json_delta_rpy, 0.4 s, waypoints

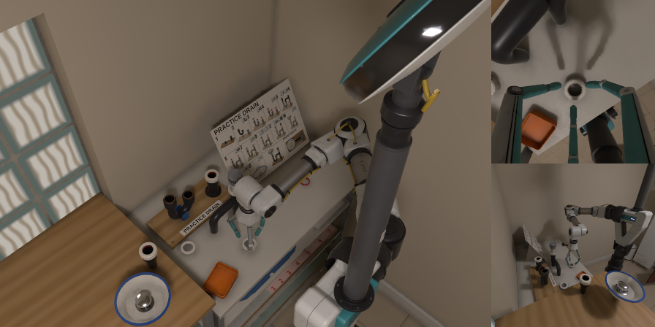R 451 -142 46, 0 0 -100, -94 -34 0, 59, tips 0 -34 198, 32 19 199, -31 18 199. Base. Camera -141 495 1522, 44 -46 -77, -72 -69 0

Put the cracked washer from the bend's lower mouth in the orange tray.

{"arm": {"position": {"x": 16.4, "y": 2.7, "z": 148.2}, "rotation": {"roll": -0.1, "pitch": 0.1, "yaw": 0.1}, "grip": 0.35, "thumb": {"thumb_x": 0.0, "thumb_y": -1.9, "thumb_z": 0.5}, "index": {"index_x": 0.4, "index_y": 0.1, "index_z": 0.0}, "middle": {"middle_x": -2.1, "middle_y": 0.9, "middle_z": 0.0}}, "base": {"forward": 0.1, "left": 0.1, "turn_left": 0.0}}
